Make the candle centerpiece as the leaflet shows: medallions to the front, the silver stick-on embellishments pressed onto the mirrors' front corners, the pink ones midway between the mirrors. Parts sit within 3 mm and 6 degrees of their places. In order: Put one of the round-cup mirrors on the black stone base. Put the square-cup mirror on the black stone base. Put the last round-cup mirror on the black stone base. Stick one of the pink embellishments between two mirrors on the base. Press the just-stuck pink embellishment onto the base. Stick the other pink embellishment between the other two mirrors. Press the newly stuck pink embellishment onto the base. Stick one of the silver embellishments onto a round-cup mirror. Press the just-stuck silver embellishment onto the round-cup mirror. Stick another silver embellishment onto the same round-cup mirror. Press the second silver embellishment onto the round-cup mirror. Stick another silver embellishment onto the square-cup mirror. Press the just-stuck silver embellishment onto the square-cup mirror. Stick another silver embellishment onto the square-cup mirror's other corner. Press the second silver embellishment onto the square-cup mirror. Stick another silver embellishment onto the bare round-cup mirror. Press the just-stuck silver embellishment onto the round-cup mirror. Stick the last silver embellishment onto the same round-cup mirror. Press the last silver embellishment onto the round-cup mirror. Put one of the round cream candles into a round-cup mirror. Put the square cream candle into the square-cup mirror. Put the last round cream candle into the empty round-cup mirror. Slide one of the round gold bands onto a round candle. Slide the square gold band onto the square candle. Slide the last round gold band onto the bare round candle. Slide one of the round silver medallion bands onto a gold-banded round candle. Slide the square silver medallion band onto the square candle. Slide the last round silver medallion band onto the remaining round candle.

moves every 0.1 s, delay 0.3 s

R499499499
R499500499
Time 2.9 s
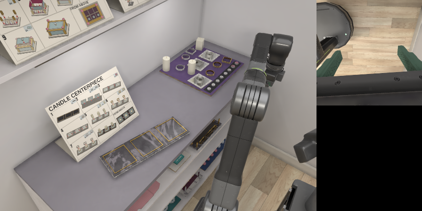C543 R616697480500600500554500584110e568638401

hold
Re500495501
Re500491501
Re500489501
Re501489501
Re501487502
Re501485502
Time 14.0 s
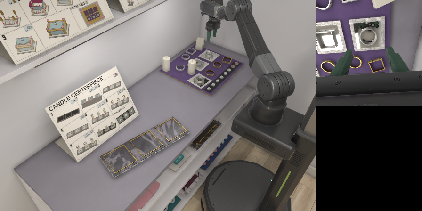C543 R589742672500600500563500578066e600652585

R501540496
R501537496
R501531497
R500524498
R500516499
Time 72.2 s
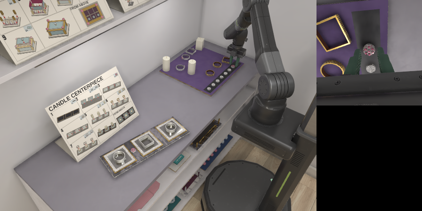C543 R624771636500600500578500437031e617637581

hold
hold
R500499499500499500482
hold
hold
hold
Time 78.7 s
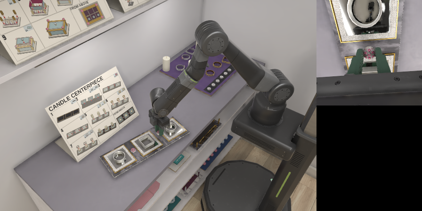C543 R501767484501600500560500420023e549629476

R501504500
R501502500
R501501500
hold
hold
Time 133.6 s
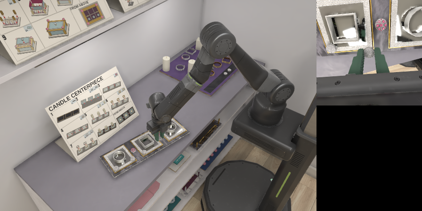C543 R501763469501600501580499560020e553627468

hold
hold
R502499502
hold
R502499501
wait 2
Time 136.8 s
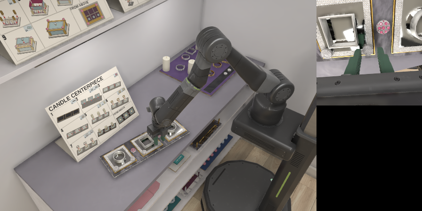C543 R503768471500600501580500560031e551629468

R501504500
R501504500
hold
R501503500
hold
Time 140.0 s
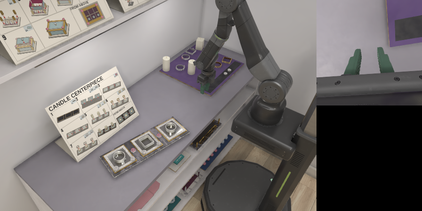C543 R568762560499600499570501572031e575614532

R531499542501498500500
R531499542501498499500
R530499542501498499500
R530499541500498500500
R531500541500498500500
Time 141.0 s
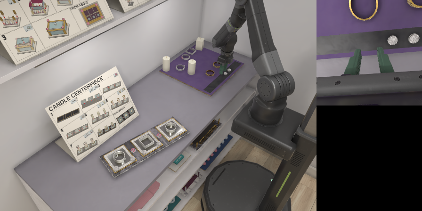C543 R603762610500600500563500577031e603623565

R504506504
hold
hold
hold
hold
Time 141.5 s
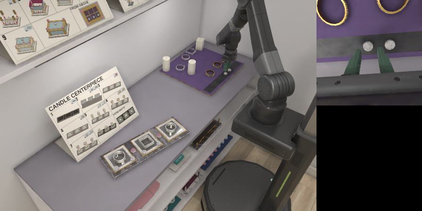C543 R609766618500600500563500578031e607627570

hold
R499499498
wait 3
R500505498
R500511498
R499514499
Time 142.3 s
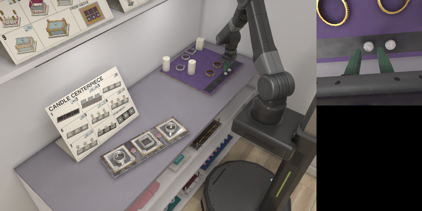C543 R609766617500600500563500578031e606627570

R499513499
R500510498500500500500
R500507498
hold
hold
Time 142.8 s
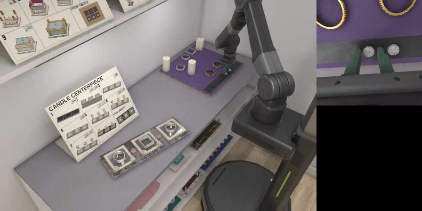C543 R608772617500600500563500578031e605631573

hold
R501499498500500500479
hold
R500499499
hold
hold
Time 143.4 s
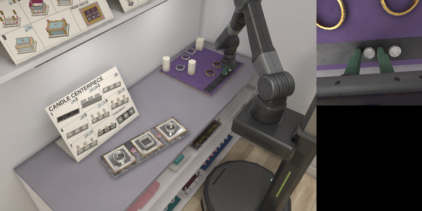C543 R608773617500600500563500578031e605632574

hold
hold
hold
R500493498
R499483497
R493476489
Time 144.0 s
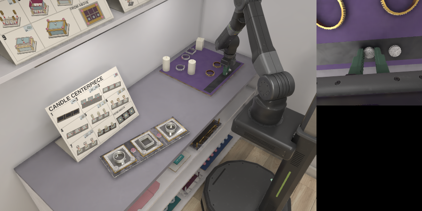C543 R608773617500600500563500578020e605632574

R483476475500501500500
R476481464500502500500
R472488458500502500500
R470494456500502500500
R470496456499502500500
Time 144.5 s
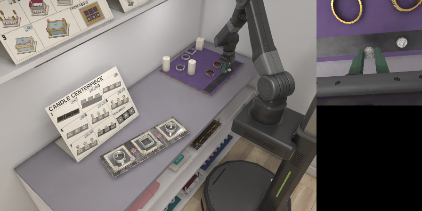C543 R602763607500600500564500577020e602622564

R470497456499502501500
R470498455500502501500
R470498455500502500500
R470499455500503500500
R470499456
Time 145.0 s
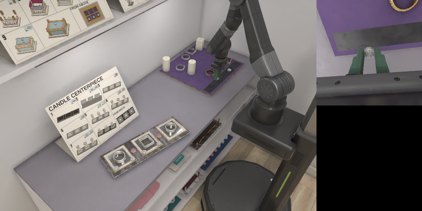C543 R585761583500600500567500574020e589616549

R470498456499502501500
R470498455499503501500
R470499455499503500500
R470499456500503500500
R470498456500502501500
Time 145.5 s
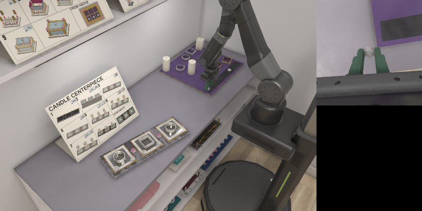C543 R568760559500600500570499571020e576613532

R470498456499502501500
R470498456499503501500
R469498456499503500500
R469499456499502500500
R470499457499502501500
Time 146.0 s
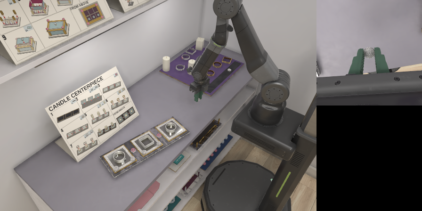C543 R552760534500600501574499567020e567613512

R470498457500502501500
R470498456500503500500
R469499456
R469499457499502501500
R470499457499502501500
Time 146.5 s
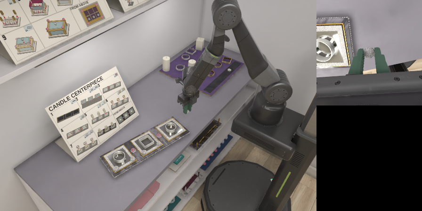C543 R535759510500600501577499564020e563614493

R471500458499502500500
R472501460499502500500
R478504468
R487508479
R494508490
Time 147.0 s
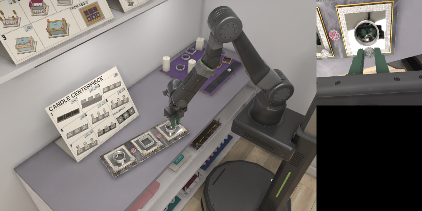C543 R518760486501600500580499561020e559618477

R498504497
hold
hold
hold
hold
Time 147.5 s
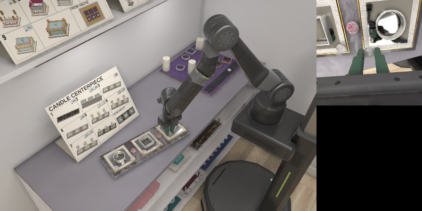C543 R514763480500600500580500560020e556622474

R502499501
R502499502
hold
R501500500500501500500
R501500500
hold
R501502500
R501508500
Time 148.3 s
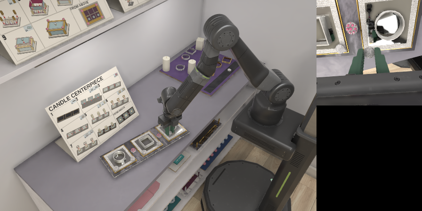C543 R514763480500600500580500560020e556622474

R501513500
R501514500
R501511500
R501507500
R501505500
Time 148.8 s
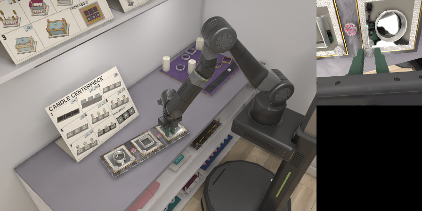C543 R514767480500600500580500560020e553625473

R501503500
R501502500
hold
R501502500
hold
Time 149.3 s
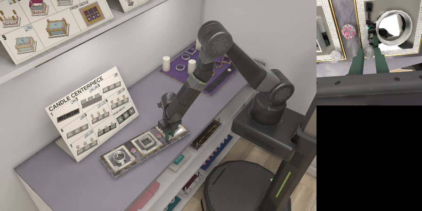C543 R514770480500600500580500560020e551627473

hold
R501499500
hold
hold
hold
R501500501500500500511
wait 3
R501499500
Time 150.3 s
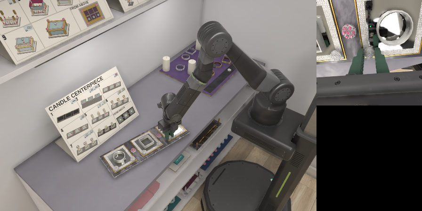C543 R514771480500600500580500560020e551627472

hold
R501497500
R501491501
R505489503
R512493507
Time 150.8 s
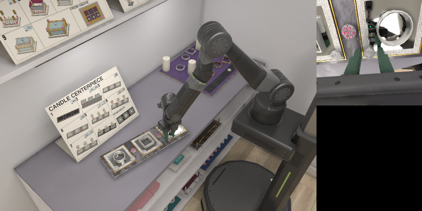C543 R514770480500600500580500560031e551627472

R514498509
R509501506
R503504501
R501505500
R501504500
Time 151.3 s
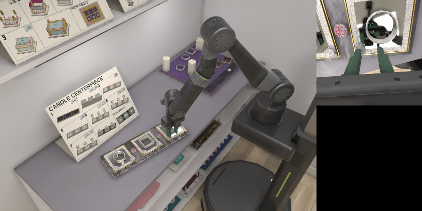C543 R518768483500600500580500560031e554624474

hold
hold
R501499500
R501494501
R503486503
R506479507
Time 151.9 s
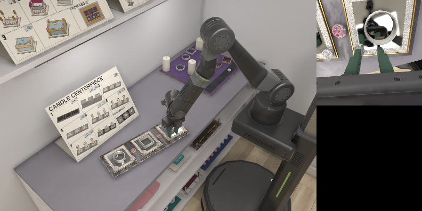C543 R518769483500600500580500560031e553625474

R514478518500499500500
R522480530
R527486538500499500500
R529492542500498500500
R530497543501498500500
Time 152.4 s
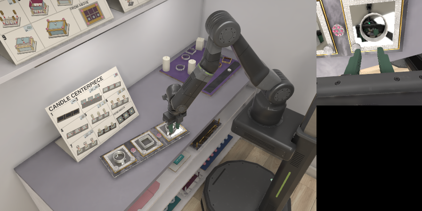C543 R522760488500600500580500560031e561616480

R530500543501498500500
R530501543500498500500
R530501543500498500500
R530501543501497500500
R531501542501497500500
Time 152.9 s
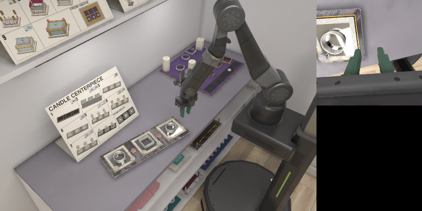C543 R538757512500600500577500563031e566612497

R531501542501498500500
R530501543501498500500
R529501543501498500500
R530501543500498500500
R530501543500497499500
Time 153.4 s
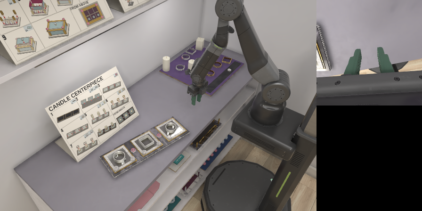C543 R554758535500600500575500567031e571611515

R530501543501497499500
R530501543501498500500
R530501543501498500500
R530502543501497499500
R530502543501497499500
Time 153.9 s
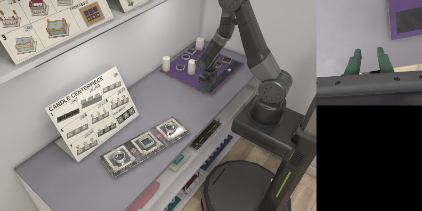C543 R571759559500600499571501570031e580612535

R530501543501498500500
R530501543501498500500
R529501543501498499500
R529501543500498499500
R530501542500498500500
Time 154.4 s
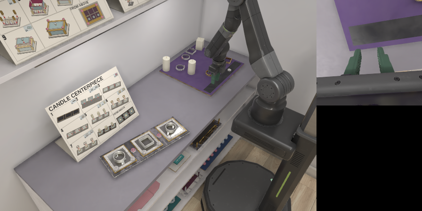C543 R587760583499600500568501573031e593616551

R530500542501498500500
R529501542501498499500
R529502541501498499500
R528503539500498500500
R525504535
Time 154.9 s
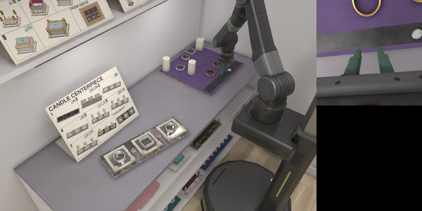C543 R603761608500600500565500576031e605622564

R518508525501499500500
R510510513
R504506505
hold
hold
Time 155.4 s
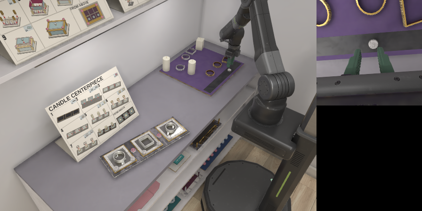C543 R616764626499600500563501578031e612630574

hold
hold
hold
R499499497
hold
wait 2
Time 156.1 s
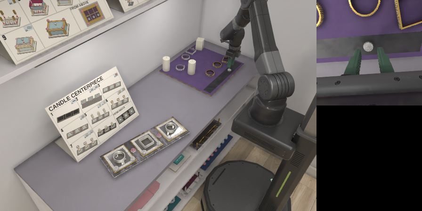C543 R616765627500600500563500578031e612630574

R500506498
R500512498
R500514499
R500513499
R501510498
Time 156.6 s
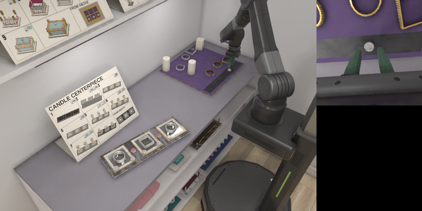C543 R616767627500600500563500578031e612632576

R501507499
R500503499
hold
hold
hold
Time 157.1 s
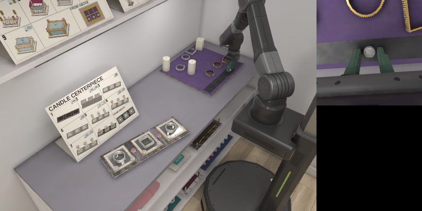C543 R616773627500600500563500578031e611635578

R500499499500500500479
hold
hold
hold
hold
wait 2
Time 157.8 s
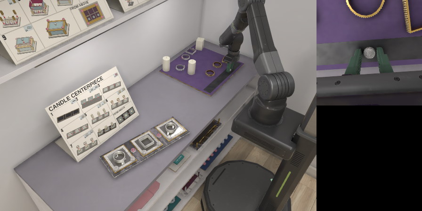C543 R616774627500600500563500578021e611636578

hold
R500496498
R500487497
R497478494
R488476481500501500500
R480478467
R474484459500502500500
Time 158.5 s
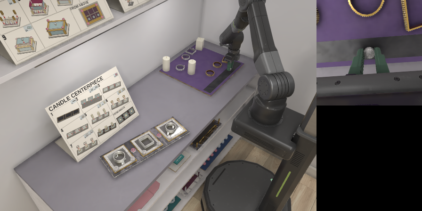C543 R616769626500600500563500578020e611632575

R472491455500503500500
R471496454
R471497453500502500500
R471498453499503500500
R471498453499503500500
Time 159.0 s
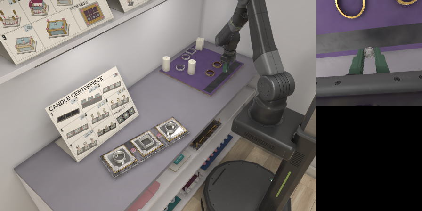C543 R602762604500600501565499576020e602620562

R471498453500502501500
R471498454500502501500
R471498454499503500500
R471498453499503500500
R471499453500503501500
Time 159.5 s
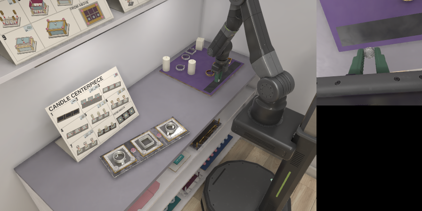C543 R586761578500600500569499572020e589615547

R471499454500503501500
R471498454
R471498453499502500500
R471498453499503501500
R471499454499503501500
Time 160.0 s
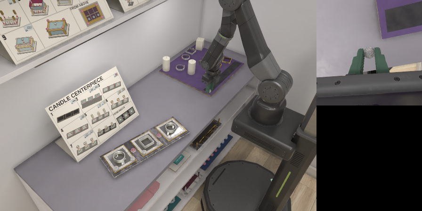C543 R570760552500600501573499568020e576612529

R471499454500503500500
R470499454500503500500
R470498454499502501500
R471498454499502501500
R471499454499503500500
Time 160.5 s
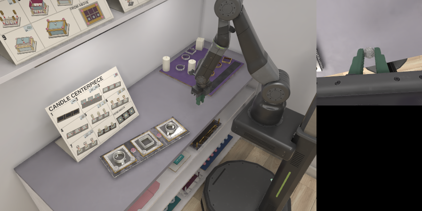C543 R555760529501600501576499565020e568612511

R470500454
R471501456499502500500
R474503460499502501500
R481507471
R489509484
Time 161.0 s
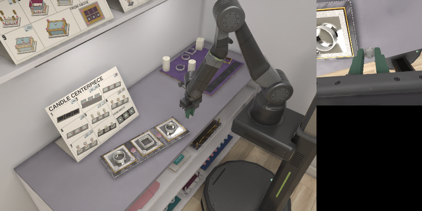C543 R539759504501600501579499561020e564613490

R495506494
R499502499500501500500
hold
R501499500
R501500500
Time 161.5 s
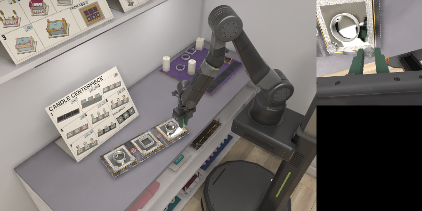C543 R532763493500600500580500560020e560617481

R501506501
R501512502
R501513501
R501512501
R501509500
R501507500
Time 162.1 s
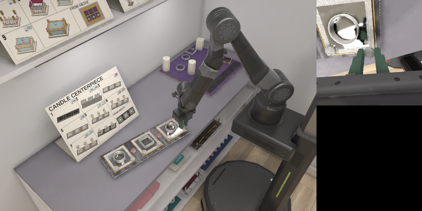C543 R532766493500600500580500559020e557620480

R501504500
R501502501
R501501501
hold
hold
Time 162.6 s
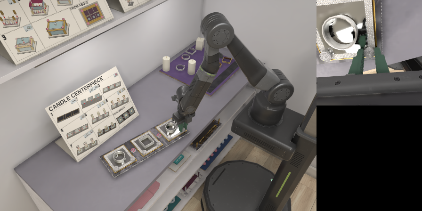C543 R532771493500600500580500559020e554623480

R501500500500499500511
hold
hold
hold
hold
hold
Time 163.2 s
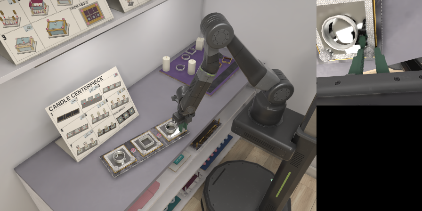C543 R532771493500600500580500560020e554623480

R501496500
R501489500
R506488503
R513494509
R513499509
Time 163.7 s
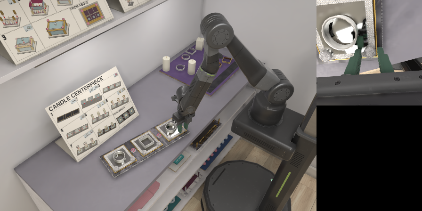C543 R532770493500600500580500560031e555622480

R507502505
R502504501
R501505500
R501504500
hold
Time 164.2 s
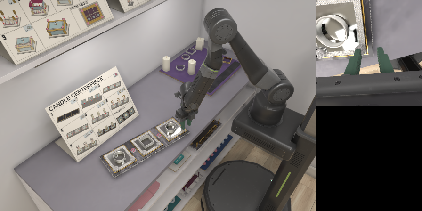C543 R536768496500600500580500560031e556621482

hold
R501499501
R501495501
R501488500
R502484500
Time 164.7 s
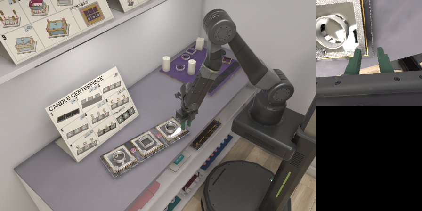C543 R536769496500600500580500560031e556621482

R501489500
hold
hold
hold
hold
